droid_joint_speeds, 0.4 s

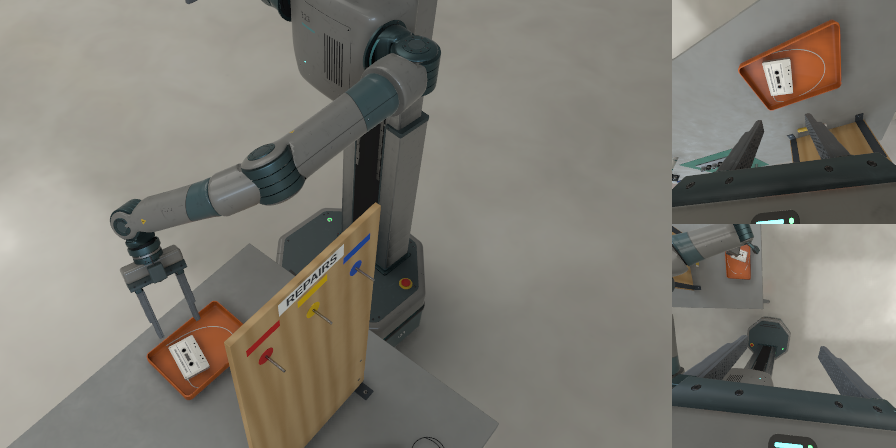R joints 151 31 -105 98 144 -102 66, 419 -144 708, 0 0 -100, 0 -100 0, 128. L joints 90 8 -121 61 80 -86 -43, 749 198 158, 10 54 -83, -98 18 0, 75. Torso joints 787. Base. Camera 1017 985 1423, -44 -46 -77, -73 68 1

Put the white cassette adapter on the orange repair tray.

done
